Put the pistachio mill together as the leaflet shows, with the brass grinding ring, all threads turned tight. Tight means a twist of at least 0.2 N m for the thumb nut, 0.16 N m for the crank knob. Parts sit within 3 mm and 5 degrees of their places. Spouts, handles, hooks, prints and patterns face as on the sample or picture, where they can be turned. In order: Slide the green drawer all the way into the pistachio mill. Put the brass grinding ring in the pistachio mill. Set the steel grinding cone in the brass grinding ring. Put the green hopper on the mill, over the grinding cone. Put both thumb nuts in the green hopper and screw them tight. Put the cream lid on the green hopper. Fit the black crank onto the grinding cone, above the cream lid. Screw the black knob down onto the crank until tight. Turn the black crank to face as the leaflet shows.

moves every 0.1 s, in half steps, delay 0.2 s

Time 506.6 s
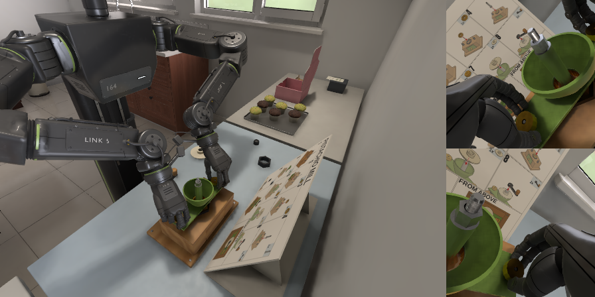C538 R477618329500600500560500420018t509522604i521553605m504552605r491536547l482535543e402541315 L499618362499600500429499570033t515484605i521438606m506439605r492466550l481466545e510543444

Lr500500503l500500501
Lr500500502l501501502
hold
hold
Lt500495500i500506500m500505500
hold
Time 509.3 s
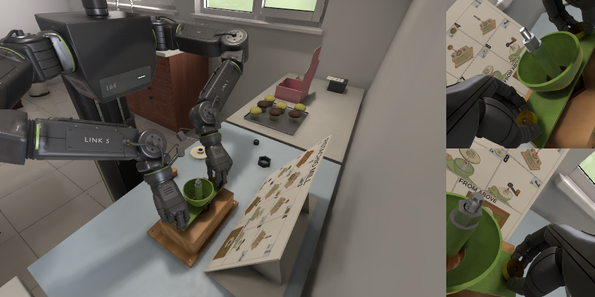C538 R477618329500600500560500420018t509522604i520553605m505551605r491536547l482535543e402541315 L499618362499600500449500586018t520478604i519447605m505448604r491465548l482466543e512542448

Lt492471488m500509496r500499499
hold
Lt491471488
hold
Lt495485495i499509497m500505498
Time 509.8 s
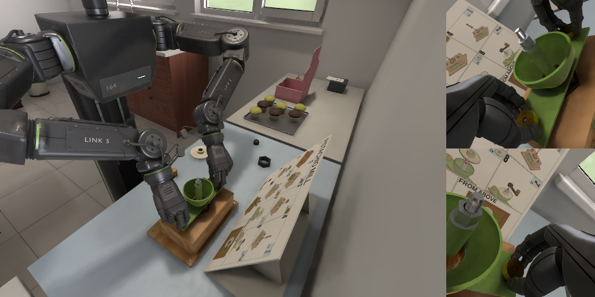C538 R477618329500600500560500420018t509522604i520553605m505551605r491536547l482535543e402541315 L499618362499600500457500590018t518478604i519446606m505448604r492464547l482465542e512541449

L499498502498504499500t501500500i500501500m500501500
L497498500t501501500i500499500m500499500
L497498500500498500500t500501500i500498500m500498500
L498500503500478500500t500501500i500498500m500497500e494502485
L499500504500446500500t500501500i500497500m500497500
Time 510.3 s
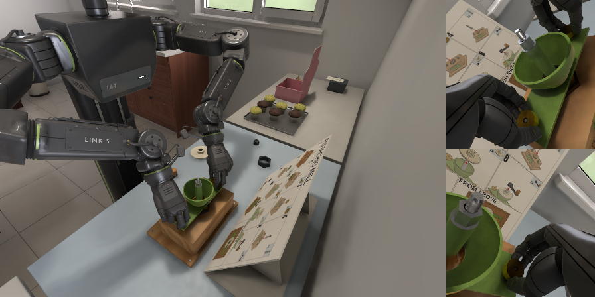C538 R477618329500600500560500420018t509522604i520553605m505551605r491536547l482535543e402541315 L499618362500600500458500591022t519481605i520445606m504447605r492464547l482465542e512541449

L499500504500418500500t498504500i500494500m500493500r500501503l500501503
L500498503500400500500t496503500e473524446
L500498503500410500500t496501500m501496501r500502506l501502505
L499498504498438499500t497499500l500501502
Lt498499500r500500503l501502503
